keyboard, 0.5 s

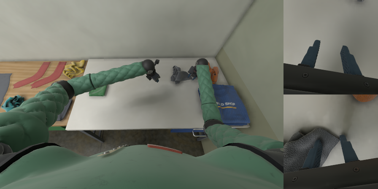R 467 839 700, 1 99 17, 81 9 -57, 38. L 105 703 574, 33 90 27, 64 0 -77, 44. Base. Head 0 58. Camera 1675, 0 85 52, 100 0 0

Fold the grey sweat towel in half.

R> a3 f2 w2 x12
